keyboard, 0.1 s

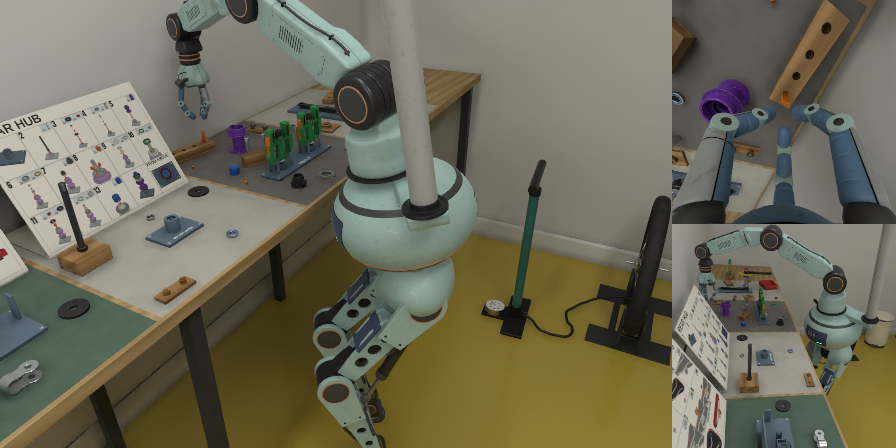R -429 507 1563, 0 100 0, -76 0 65, 22, tips 0 -19 147, 16 9 147, -17 10 146. Base. Camera 1428, -2 50 87, 100 4 0

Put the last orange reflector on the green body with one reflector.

> f10 e3 x1
